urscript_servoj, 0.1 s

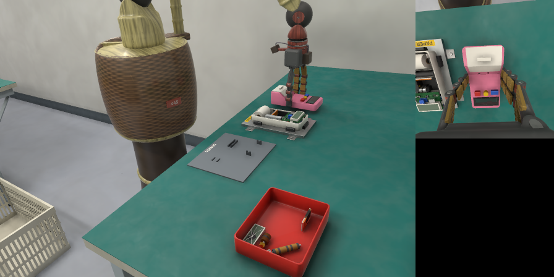R joints -38 23 51 76 0 31 20, 470 346 37, -1 -1 -100, -31 95 0, 77. Torso joints 294. Base. Camera 1178 -499 482, -74 48 -48, 58 81 -9
servoj([-0.6645, 0.3955, 0.8911, 1.3265, 0.0050, 0.5356, 0.3404])
rq_move(107)
set_torso([0.294])
set_base([0.000, 0.000, 0.0000])

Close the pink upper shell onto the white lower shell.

servoj([-0.6578, 0.3340, 0.8728, 1.3631, 0.0049, 0.5809, 0.3341])
rq_move(126)
set_base([0.000, 0.000, 0.0001])
